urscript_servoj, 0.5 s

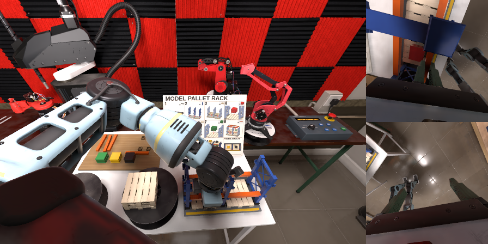R joints 111 87 -66 127 -77 107 -138, 338 -409 313, 0 -1 -100, 0 -100 1, 110. L joints 113 22 -109 115 76 -76 36, 400 69 96, 8 5 -100, -86 -50 -10, 12. Torso joints 431. Base. Head 27 40. Camera 176 39 601, 68 35 -64, 45 -89 0
servoj([1.9324, 1.5166, -1.1450, 2.2222, -1.3473, 1.8683, -2.4043]) # right
rq_move(0) # right
servoj([1.9733, 0.3879, -1.9105, 2.0067, 1.3252, -1.3195, 0.6243]) # left
rq_move(228) # left
set_torso([0.431])
set_base([0.000, 0.000, 0.0000])
set_head([0.4699, 0.6988])

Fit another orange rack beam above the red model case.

servoj([1.9590, 0.4049, -1.8994, 1.9795, 1.3632, -1.2987, 0.5711]) # left
rq_move(200) # left
set_base([0.000, 0.000, -0.0001])
